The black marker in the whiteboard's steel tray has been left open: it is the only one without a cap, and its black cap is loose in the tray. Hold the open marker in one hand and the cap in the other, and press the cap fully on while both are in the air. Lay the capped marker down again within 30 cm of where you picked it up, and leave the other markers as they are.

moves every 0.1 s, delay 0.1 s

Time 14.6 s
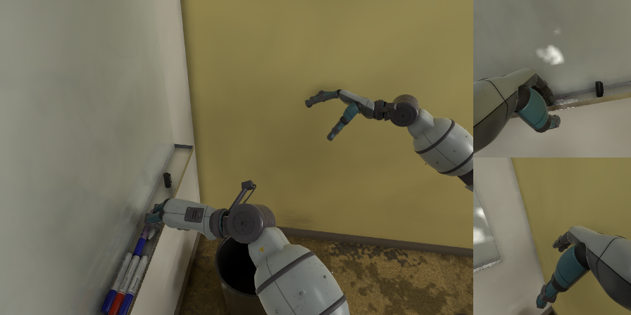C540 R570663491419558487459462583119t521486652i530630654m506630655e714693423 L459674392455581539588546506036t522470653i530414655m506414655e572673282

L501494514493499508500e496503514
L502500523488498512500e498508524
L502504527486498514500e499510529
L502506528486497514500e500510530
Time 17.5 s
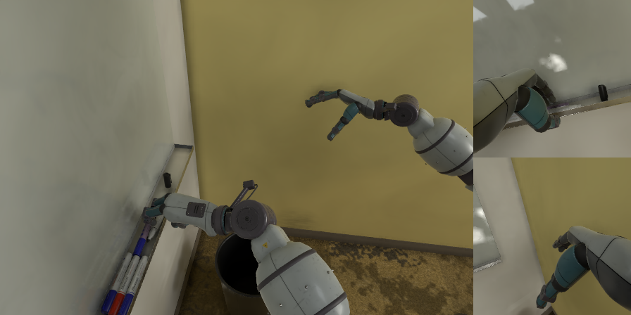C540 R570663491419558487459461583119t521486652i530630654m506630655e714693424 L457671390448577536584554506036t522470653i530414655m506414655e573673281

L495504473511501493500e509493476
L496510484507501496500e508497488
L497514494503500498500e506502497
L497514499
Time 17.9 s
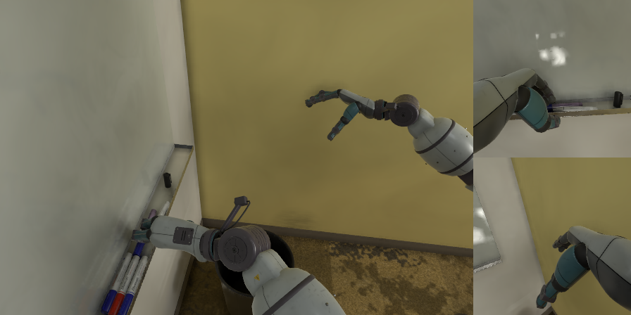C540 R570662491419558487460461583119t521486652i530630654m506630655e714693424 L455671379456575550589544512036t521470653i530414655m506414655e576670271

L497512503
L497509503
L499505504
L500502506
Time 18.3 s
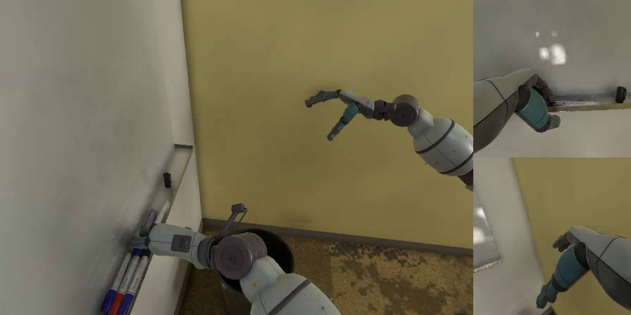C540 R570663491419558487459461583119t521486652i530630654m506630655e714693424 L454676380457575550589543512036t521470653i530414655m506414654e577671272

L502501509
L502501511
L502501513
L502500513
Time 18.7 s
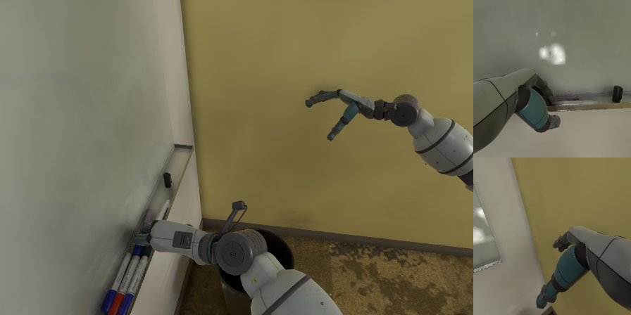C540 R570663491419558488460461583119t521486652i530630654m506630655e714693424 L454676383457575550589543512036t521470653i530414655m506414654e577673275

L502500513
L502500512
L502498510
L502496507499500500500
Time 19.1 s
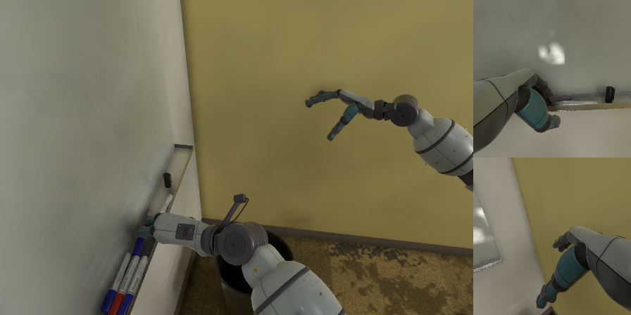C540 R570663491419558488460461583119t521486652i530630654m506630655e714693424 L455676388457575550589543512036t521470653i530414655m506414654e576674279

L501492504
L501489502498500501500
L502489506494500504500
L503492514490499507500e492499511
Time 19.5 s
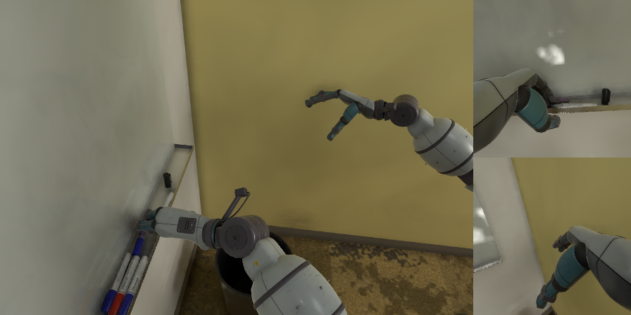C540 R570663491419558488460461583119t521486652i530630654m506630655e714693424 L456674390456576549589544512036t521470653i530414655m506414654e575674281

L504498524487498509500
L504503528486497511500
L505506530485497512500
L505506531485497512500
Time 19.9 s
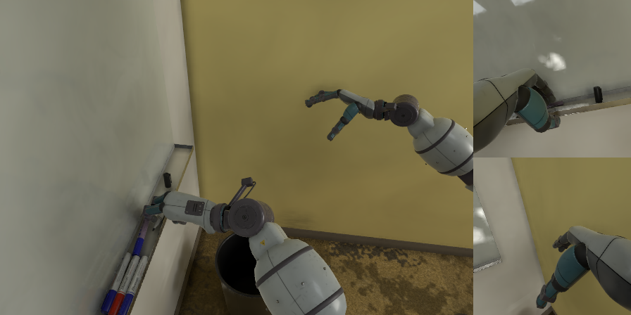C540 R570663491419558488459461583119t521486652i530630654m506630655e714693423 L457672397446577535583556506036t521470653i530414655m506414654e573676288

L504505531485498512500e496507531
R500500500 L504506531485498511500e496505529
L500506527488498510500e496503527
L497507524491498507500
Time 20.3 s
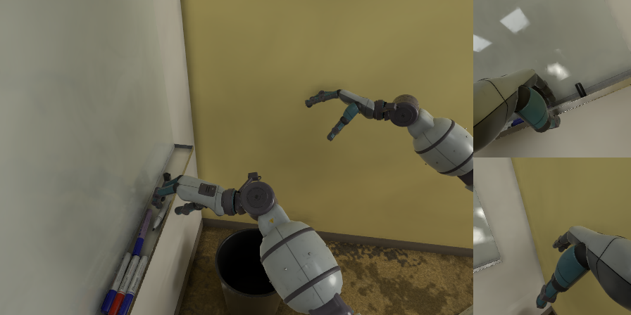C540 R570663491419558488460462583119t521486652i530630654m506630655e714693423 L458674408433572517572569495036t521470653i530414655m506414654e572679301

L493508517495499504500
L491508512
L491509507
L492508504
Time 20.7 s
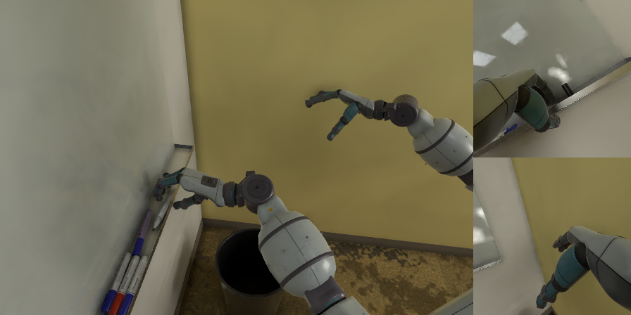C540 R570663491419558488460462583119t521486652i530630654m506630655e714693423 L456677416428568510568573490036t521470653i530414655m506414654e571680309

L494507502
L496504501
L498502500
hold
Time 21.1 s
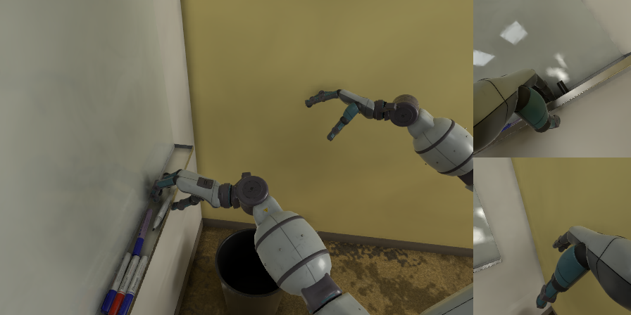C540 R570663491419558488460461583119t521486652i530630654m506630655e714693423 L453680417428568510568573490036t521470653i530414655m506414654e571680312

hold
L498499500t500498500i500501500m500502500
L496498500t500495500i500505500m500505500
L499500500
L504503500t500496500i500505500m500505500
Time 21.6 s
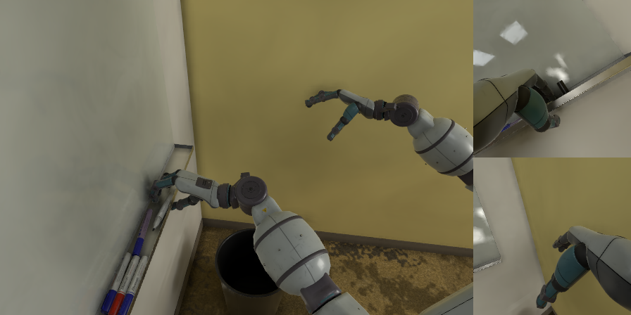C540 R570663491419558487459461583119t521486652i530630654m506630655e714693423 L452680417428568510568573490032t522468653i530415655m506416654e570679312

L508505499i500501500m500501500
L510505499t500495499i500503499m500502499
L510505499
L509505499
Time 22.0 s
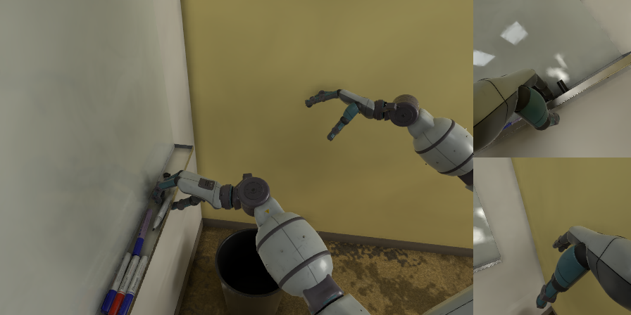C540 R570663491419558487460461583119t521486652i530630654m506630655e714693423 L454681417427568510567573490026t522464653i530419655m506417655e572680311

L506505499
Lm500504499
hold
Lt500499499i500505499
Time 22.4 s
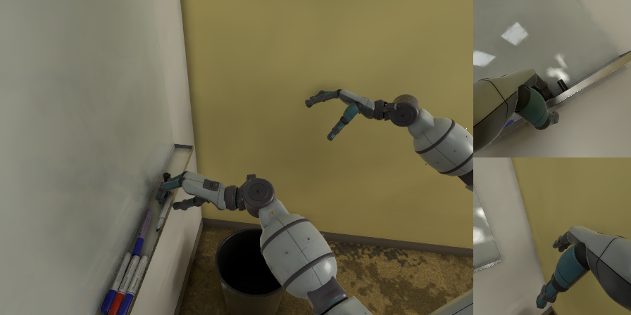C540 R570663491419558488460461583119t521486652i530630654m506630655e714693423 L457681416427568510567574490023t522460652i530418655m506415655e573681310

Lt500498499m500506498
L502503500t500497499i500506498
L502500500t500497499i500507498e497498497
L502497500500500495500t500497499m500506498
L501494501499500488500t500497499i500508498m500506498
L501492501498501482500t500497499
L502491501497501480500t500496499i500508498m500505498
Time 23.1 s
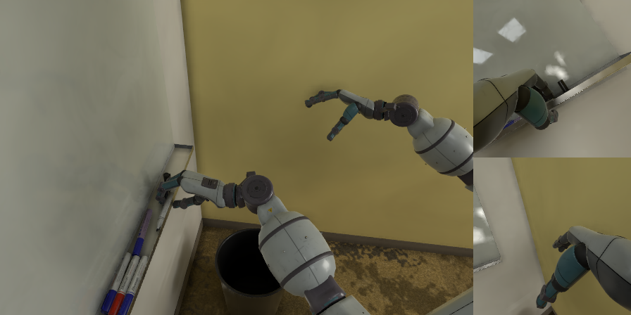C540 R570663491419558488459462583119t521486652i530630654m506630655e714693423 L457680416432573510572569490018t522456651i530419654m506418654e571680310

L502491501497501479500m500505499
L502490501497500479500
L501489501497500479500
L501490502497501479500t501497499i500507498
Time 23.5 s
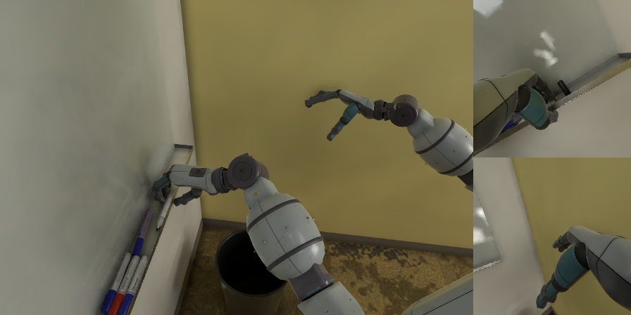C540 R570663491419558488460461583119t521486652i530630654m506630655e714693423 L457678416454589506588546488017t522457651i530420654m506419654e563675314

L502491502498501485500t500499500m500504498e483487513
L503493501500501494500t500500501i499506499
L505496501501500502500t500501501
L505499500501500505500i500506499m501504499
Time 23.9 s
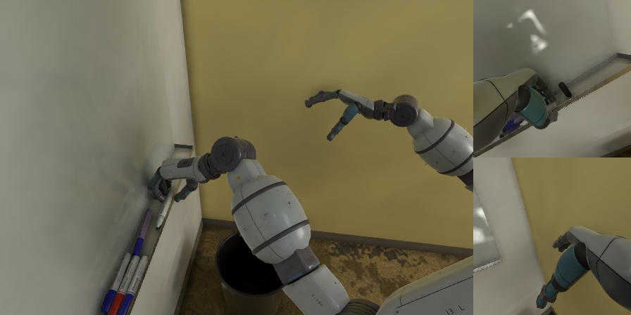C540 R570663491419558487459462583119t521486652i530630654m506630655e714693423 L457675416472596504595528486016t522455651i530419654m505418654e557670319

L504500501500500505500t499508502i500502500m500503500
hold
Li500503500m500504500
Li500504499
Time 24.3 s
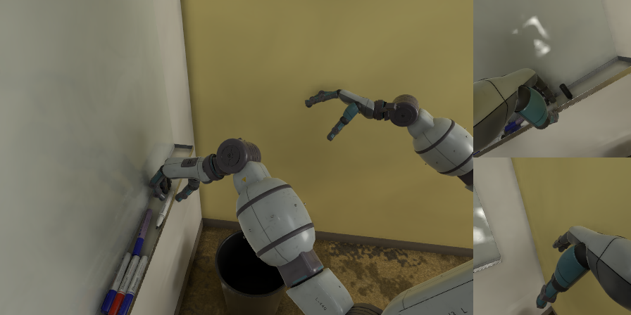C540 R570663491419558487459461583119t521486652i530630654m506630655e714693424 L458674416466594505593534487023t521461653i530418655m505418655e558671318

L502502500i500505499m501505499
Lt500499500
Lt500496500i500503499m500503498
Lm500503499
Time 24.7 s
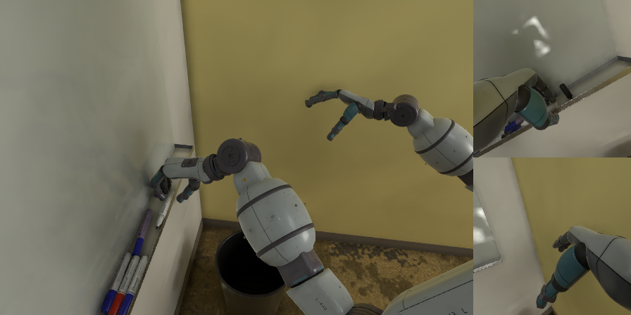C540 R570663491419558487459461583119t521486652i530630654m506630655e714693423 L458674416466594505593534487025t521463653i530418655m506418656e558671318

Lt500496500
Lt500496500i500502499m500502499
hold
Lt500496500i500502500
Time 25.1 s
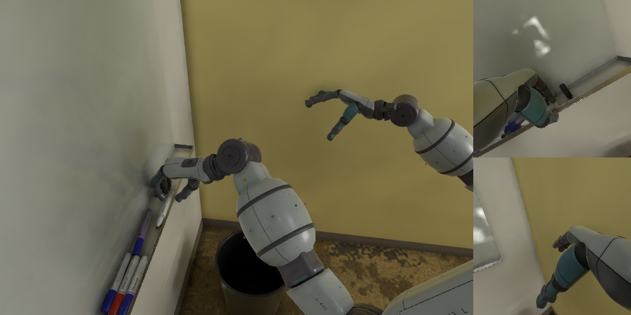C540 R570663491419558487460461583119t521486652i530630654m506630655e714693423 L458674416466594505593534487020t521458653i530418655m506418656e558671318

Lt500497500i500501500m500502499
Lt500497500
Lt500497500
Lt500497500m500502499
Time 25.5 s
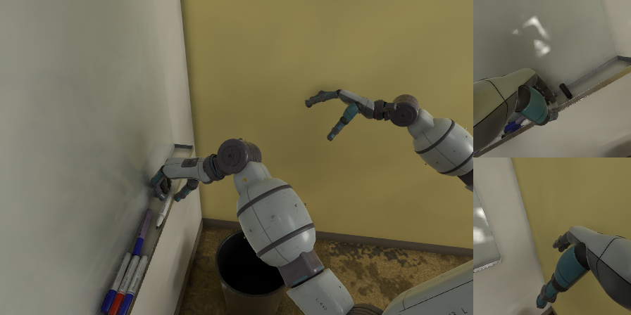C540 R570663491419558487460461583119t521486652i530630654m506630655e714693423 L458674416466594505593534487017t521454653i530417655m506417655e558671318

Lt500497500
Lt500500499i500504499
Lt500497499i500506499m500504499
Lt501493497i500509498m500505498
Lt501490497i500510498m500506498
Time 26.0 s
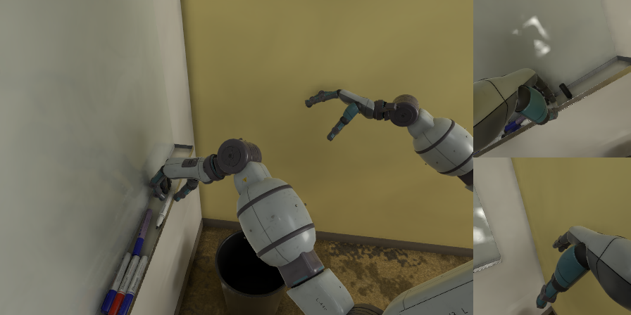C540 R570663491419558487460461583119t521486652i530630654m506630655e714693423 L458674416466594505593534487016t521453653i530417655m505417655e558671318

hold
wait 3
Rt500502501i500498501m500497500 L501499501
Rt500506501i500494501m500494500 L501497501
Rt500509501i500491501m500491500 L500494501
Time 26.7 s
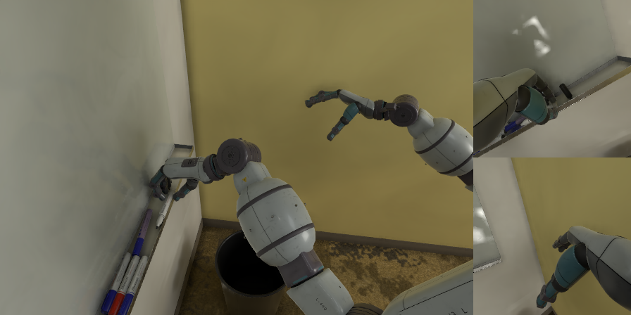C540 R570663491419558487459461583119t521488652i530628654m506629654e714693423 L458674416466594505593534487013t521452653i530419655m505418655e558671318

Rt500510501i500490500m500489500 L499491501
Rt500510500i500490500m500489500 L497488500
Rt500511500i500490500m500489500 L498484500
Rt500511500i500490500m500489500 L506477499
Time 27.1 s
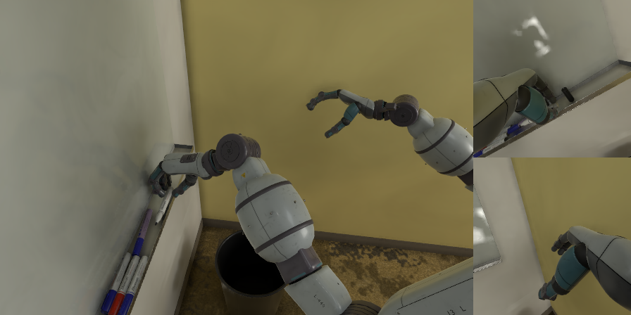C540 R570663491419558487460461583094t522500653i530615655m506616654e714693423 L457670417466594505593534487012t522451653i530420655m505419654e557670319

R500499500t500511500i500489500m500489500 L516471498
R496496497500497498500t500511500i500489500m500489500e504494517 L524468498500501502500e498498496
R491491494500494496500t500510500i500489500m500489500e506487535 L529470500500501504500e500499494
R485486492501491493500t500510500i500489500m500489500e500481547 L535478506499502509500
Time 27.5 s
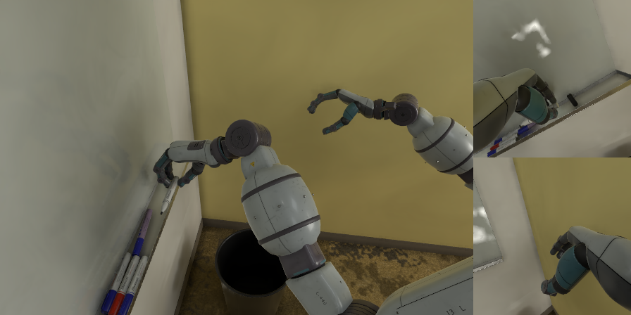C540 R569662490421559486457462582068t522514653i530601655m506602654e714693425 L464658416465593505592536486012t522451653i530420655m505419654e556669319

R481483489501489491500t500509500i500495500m500495500e490478547 L539488513498503514500
R478479487501487489500t500507500i500495500m500495500 L539498517497504517500
R478478486501486489500t500502500i500497500m500496500 L537504518497504518500
R478478486501486490500t500498500i500499500m500499500 L535508518497504519500
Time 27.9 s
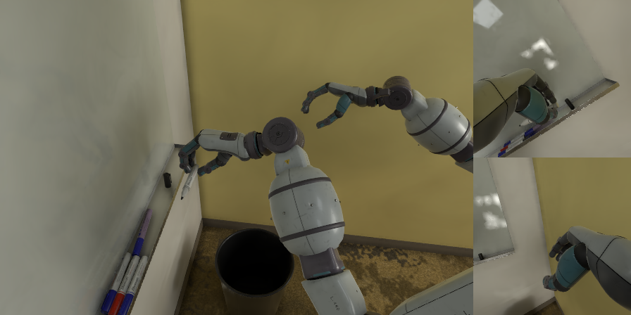C540 R562655485432569475441467574049t522524653i530593655m506593655e711684443 L478653421447585505583553481012t522451653i530420655m505419654e559672315

R478480486501486490500t500503499i500496499m500498499 L535509518498504519500e517511489
R477479486501487489500t500501500i500499500m500499500 L534509518498504519500e515509490
R477479485501487489500t500502500i500498500m500499500 L533509518498504519500e514509492
R477479485501486490500t500505500i500497500m500498500 L533509519497504520500e514510494
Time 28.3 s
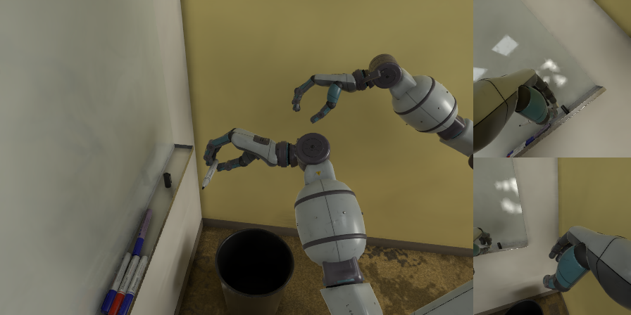C540 R554648479448578465424476561045t522525653i530590654m506591654e700673458 L491655428428569506566571475012t522451653i530420655m505419654e566676311

R477479485500486490500t500501500i500501500m500500501 L533510519497505520500e514509495
R477479486500487490500m500500501e464462524 L534510519497505519500e512507496
R477479485501487490500i500502500m500501500e468454529 L533510518498505519500e510506497
R477479485501487490500e470450529 L533510517498504519500e508505499
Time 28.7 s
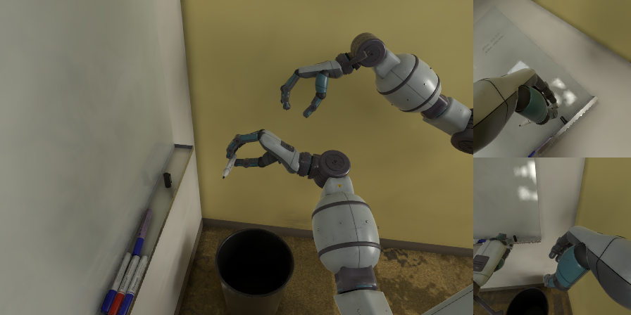C540 R545640473467584458412488545044t522526653i530591655m506591655e686660468 L504658435413548509543585470012t522451653i530420655m505419654e571680309

R477479485501487490500e469446527 L532510518498504520500e506504501
R476481484501487490500e465451517 L532509518498504520500e504502503
R477483485501487490500 L531509518497505519500
R477486482501487490500 L531509518497505519500
